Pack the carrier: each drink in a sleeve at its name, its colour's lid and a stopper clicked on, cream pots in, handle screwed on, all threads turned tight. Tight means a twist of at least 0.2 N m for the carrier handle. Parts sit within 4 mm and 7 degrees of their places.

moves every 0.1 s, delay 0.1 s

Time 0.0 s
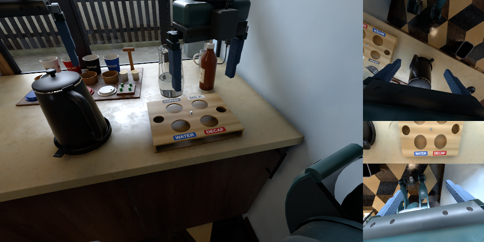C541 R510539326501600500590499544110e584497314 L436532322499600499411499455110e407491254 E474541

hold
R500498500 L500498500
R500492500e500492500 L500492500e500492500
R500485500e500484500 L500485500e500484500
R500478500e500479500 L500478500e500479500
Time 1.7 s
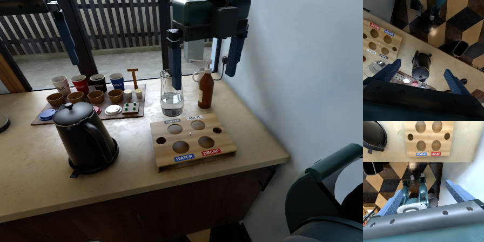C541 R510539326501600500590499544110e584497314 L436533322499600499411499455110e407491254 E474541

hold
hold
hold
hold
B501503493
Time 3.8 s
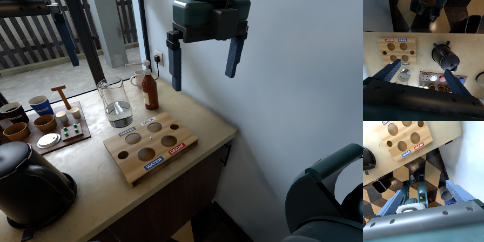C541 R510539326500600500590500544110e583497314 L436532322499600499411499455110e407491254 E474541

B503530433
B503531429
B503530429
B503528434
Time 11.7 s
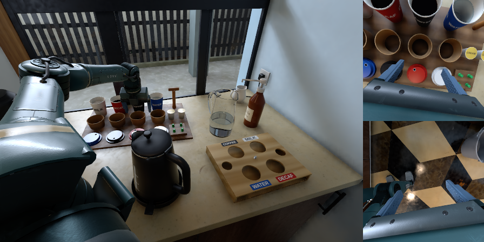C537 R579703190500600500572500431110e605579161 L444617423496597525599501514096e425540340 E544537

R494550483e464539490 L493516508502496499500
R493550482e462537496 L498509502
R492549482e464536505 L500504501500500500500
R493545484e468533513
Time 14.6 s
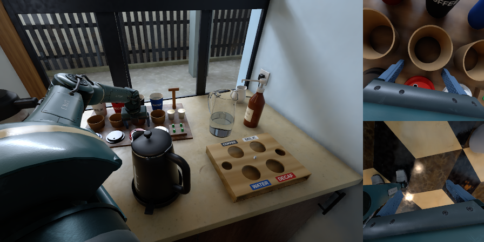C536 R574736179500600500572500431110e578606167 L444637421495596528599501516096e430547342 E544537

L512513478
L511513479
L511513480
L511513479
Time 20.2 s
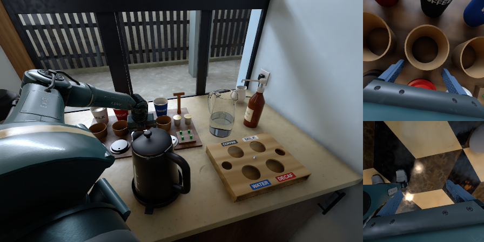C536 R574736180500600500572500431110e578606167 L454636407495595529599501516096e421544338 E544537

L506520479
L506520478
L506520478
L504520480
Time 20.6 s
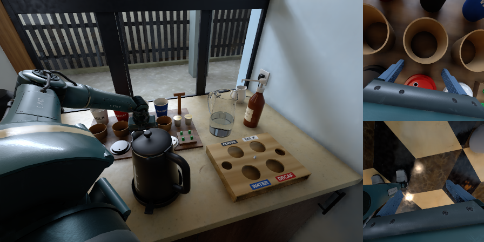C536 R574736180500600500572500431110e578606167 L456636402495595530599501516096e419544337 E544537

L503520482
L502520484
hold
hold
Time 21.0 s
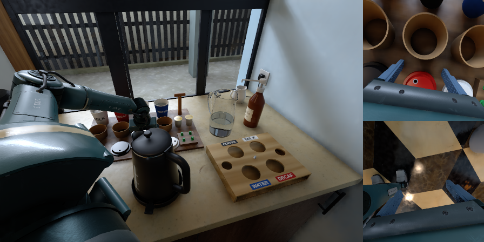C536 R574736180500600500572500431110e578606167 L457636400495595530599501516096e418544336 E544537

hold
L500520489
hold
hold
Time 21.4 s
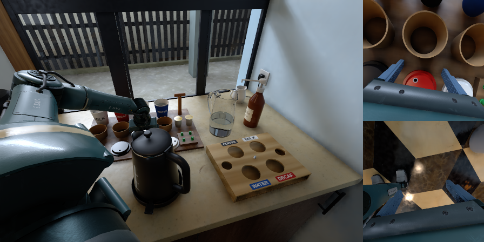C536 R574736180500600500572500431110e578606167 L458636400495595529599501516096e418544336 E544537

L499516491
L497510494
L496501496
L495491499
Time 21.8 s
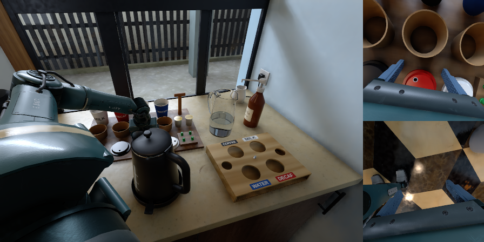C536 R574736179500600500572500431110e578606166 L457636399495596527599501515096e418544335 E544537

L497481501
L500477501
L500484500
hold
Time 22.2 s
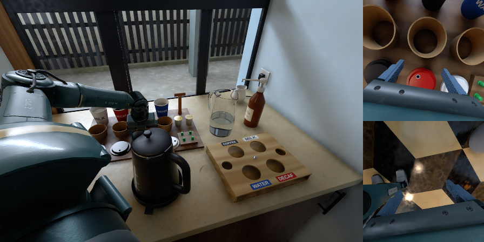C537 R574735179500600500572500431110e578606166 L456629398496597525599500516096e415543333 E544537

hold
hold
hold
L500493500
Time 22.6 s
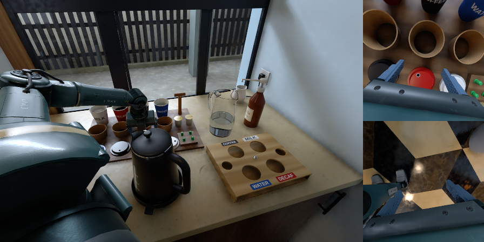C537 R574735179500600500572500431110e578606166 L456628398496597525599500516096e415543333 E544537

L501485501
L503477503500501500500
L505473506500504500497
L514475515502516500500
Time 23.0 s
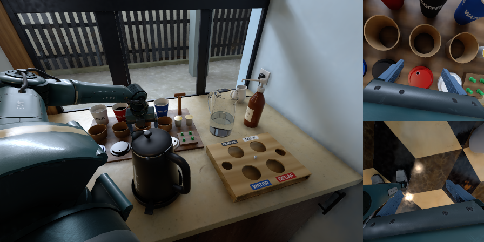C537 R574735179500600500572500431110e578606166 L457621399496597525599500515096e413542332 E544537

L524481526503528500500
L533489534504537500500
L536495537505540499500e530496520
L534503534505538498500e533499520
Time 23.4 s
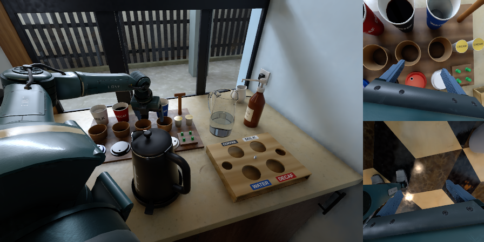C537 R574736179500600500572500431110e578606166 L468614411508596528596500472093e422541338 E544537

L528508529504533498500e534504517
L518512518503522499500
L509512509502511499500
L502509503501504500500
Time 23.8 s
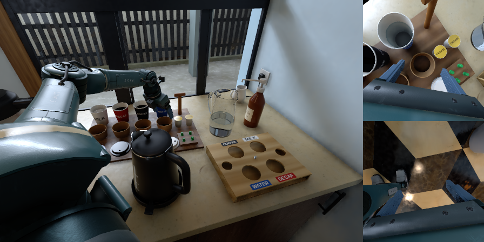C537 R574736179500600500572500431110e578606166 L478618421522594526577500437093e433543343 E544537

hold
L501501500
hold
hold
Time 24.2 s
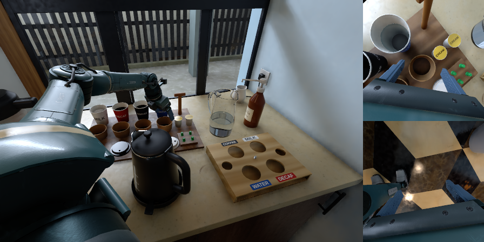C537 R574736179500600500572500431110e578606166 L479619421522594526576500435093e434543343 E544537

hold
L499507499
L499515498499500500497
L499522499
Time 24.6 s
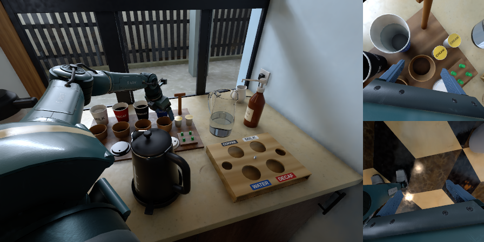C537 R574736179500600500572500431110e578606166 L478621421522594526576500435093e434544344 E544537

L500523500
L500520500500500500497
L500514500
L500507500501500500497
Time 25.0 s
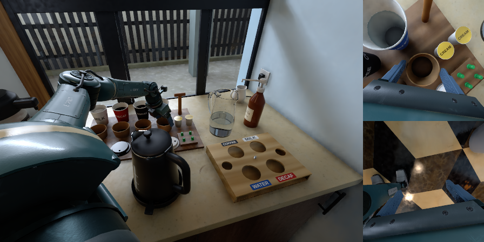C537 R574736179500600500572500431110e578606166 L478631421522594525576499435087e437548344 E544537

hold
L500500500500500500497
hold
L500500500500500500497
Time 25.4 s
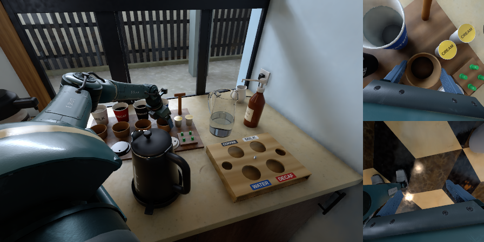C537 R574736179500600500572500431110e578606166 L478631421522594526576500435081e437548344 E544537

hold
L500499500
L500492500
L500484500500500500497
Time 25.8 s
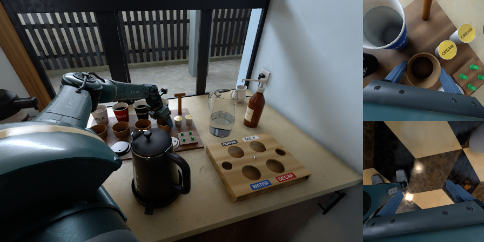C537 R574736179500600500572500431110e578606166 L478631421522594526576500435079e436548344 E544537

L500472500500500500496
L501464499500500500509
L505463497499500500497
L511469493
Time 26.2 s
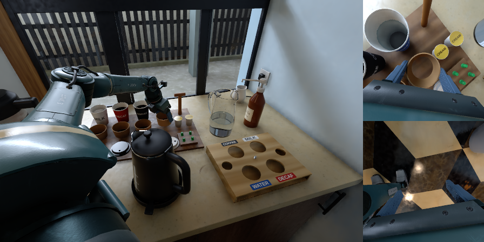C537 R574736179500600500572500431110e578606166 L479616420522594526576500435077e432543343 E544537

L525476486
L538481479500500500496e502489500
L547485474500500500509e508490503
L550489472500500500497e513492505
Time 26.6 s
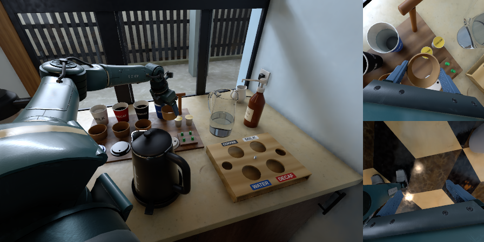C537 R574736179500600500572500431110e578606166 L491608414522594526576500435075e433538343 E544537

L551492473500500500496e518493506
L552493474500500500509e523493507
L552494474499500500497e527493507
L552496475e531494507
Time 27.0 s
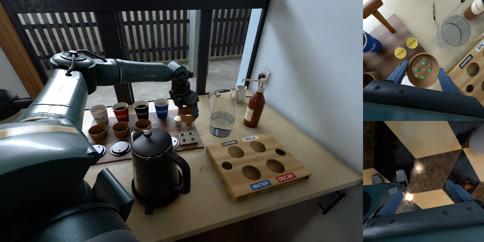C537 R574736179500600500572500431110e578606166 L513605403522594526576500435074e442535346 E544537

L553496476500500500496e535493506
L554497478500500499509
L555497479500500499497
L555497481500500500509
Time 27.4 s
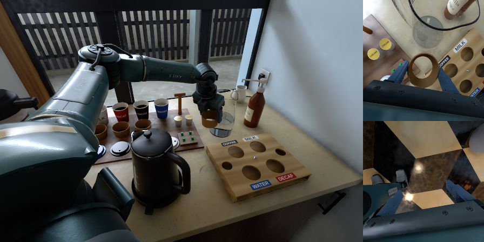C537 R574736179500600500572500431110e578606166 L535603393522594526576500436073e459533348 E544537

L556498483
L556500485
L556502487
L555504488
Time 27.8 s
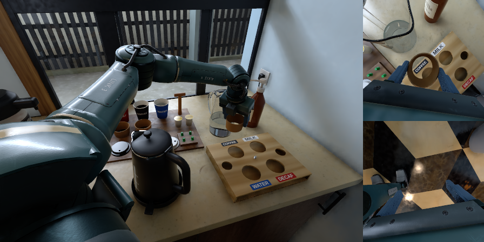C537 R574736179500600500572500431110e578606166 L559603386522594526576500436072e481535346 E544537

L550508490
L542513492
L526514496
L512514498
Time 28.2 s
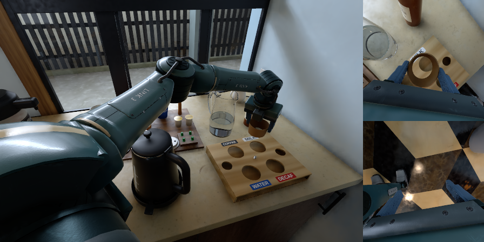C537 R574736179500600500572500431110e578606166 L579607382522594526576500435073e499541339 E544537

L503509500
hold
hold
L500500500
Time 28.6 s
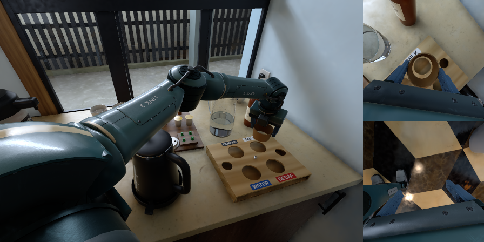C537 R574736179500600500572500431110e578606166 L580610382522594526576500435073e500542339 E544537

hold
hold
L500507498
L500514497
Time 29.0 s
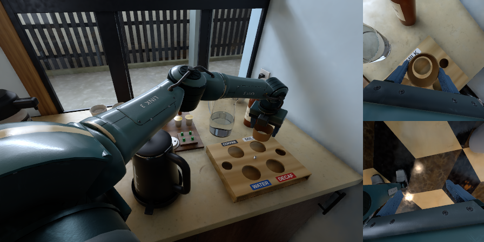C537 R574736179500600500572500431110e578606166 L581610382522594526576500435073e501542339 E544537

L500522498
L500525500
L500524500
L501517500
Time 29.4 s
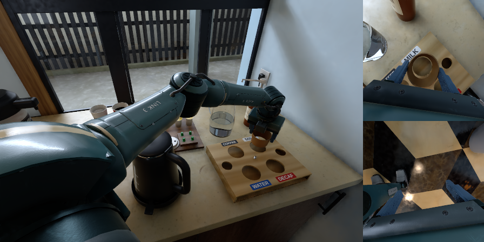C537 R574736179500600500572500431110e578606166 L580620381522594526576500435073e502548337 E544537

L500510500
L500507500500500500518
L500504500
hold
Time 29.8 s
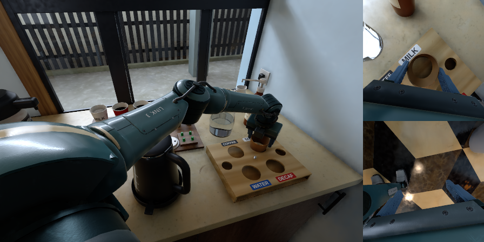C537 R574736179500600500572500431110e578606166 L581624381522594526576500435082e503550336 E544537

L500500500
L500500500
hold
hold
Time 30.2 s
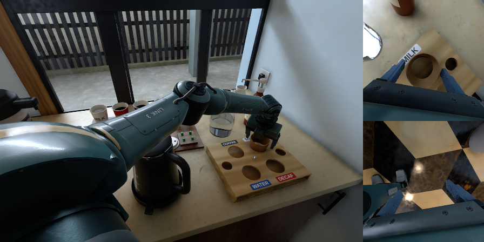C537 R574736179500600500572500431110e578606166 L581624381522594526576500435091e503550336 E544537

hold
hold
L500493500
L500484500
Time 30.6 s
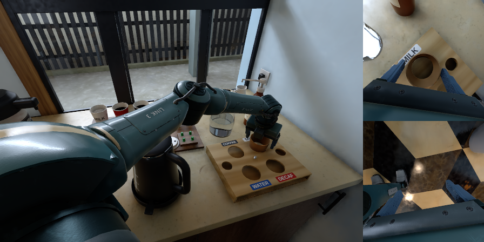C537 R574736179500600500572500431110e578606166 L581623381522594526576500435091e503550337 E544537

L496476501
L490475502500500500503
L477478507500499500500e474477516
L463484510500498500500e463481519
